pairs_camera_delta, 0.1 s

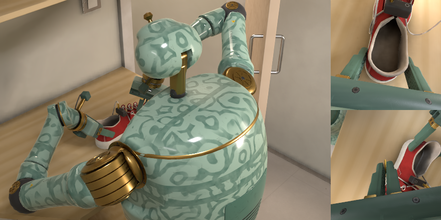R -82 18 1562, -31 84 44, -95 -31 -8, 5. L -207 66 1627, 53 24 81, 71 40 -58, 63. Base. Camera 1041, -1 -82 -57

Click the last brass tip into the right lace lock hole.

R: position x=-9 y=-20 z=-1 rotation rx=+11.9 ry=-5.9 rz=-5.7 grip=-4 | L: position x=+0 y=+0 z=+0 rotation rx=+0.1 ry=+0.1 rz=+0.0 grip=-10 | base forward=+0 left=+0 turn_left=+0.0
